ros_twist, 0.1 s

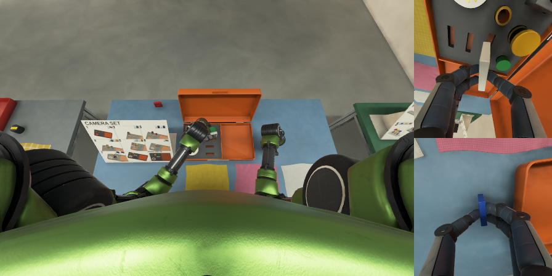R 380 -360 52, 0 5 -100, 3 100 5, 7, tips 0 -12 144, 12 12 146, -12 11 146. L 434 -17 122, 5 -33 -94, 97 22 -2, 8, tips 0 13 145, 12 -12 147, -12 -12 147. Base. Head 0 69. Camera 88 -1 953, 36 0 -93, 0 -100 0

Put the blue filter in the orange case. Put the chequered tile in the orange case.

right_twist: {linear: {x: 0.000, y: 0.000, z: 0.000}, angular: {x: 0.00, y: 0.00, z: 0.00}}
right_gripper: {position: 0.000}
right_thumb: {thumb_x: 0.000, thumb_y: 0.000, thumb_z: 0.000}
right_index: {index_x: 0.000, index_y: 0.000, index_z: 0.000}
right_middle: {middle_x: 0.000, middle_y: 0.000, middle_z: 0.000}
left_twist: {linear: {x: 0.009, y: 0.000, z: -0.061}, angular: {x: 0.00, y: 0.07, z: -0.57}}
left_gripper: {position: 0.000}
left_thumb: {thumb_x: 0.000, thumb_y: 0.000, thumb_z: 0.000}
left_index: {index_x: 0.000, index_y: 0.000, index_z: 0.000}
left_middle: {middle_x: 0.000, middle_y: 0.000, middle_z: 0.000}
cmd_vel: {linear: {x: 0.000, y: 0.000}, angular: {z: 0.00}}
head: {pan: 0.00, tilt: 0.00}
